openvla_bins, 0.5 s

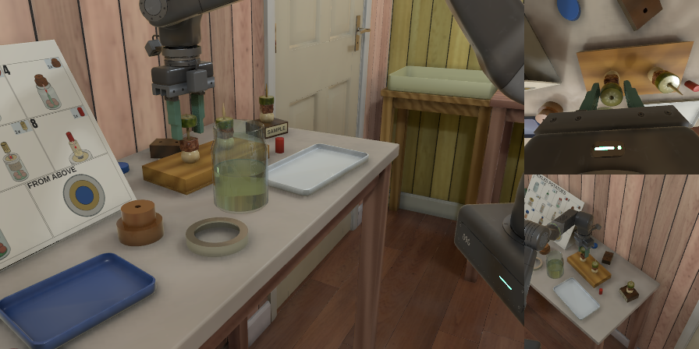R -139 -84 888, 2 93 37, 62 -30 72, 44. Camera 340, -2 -93 -37

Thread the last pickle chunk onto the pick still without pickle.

128 118 123 128 128 128 102
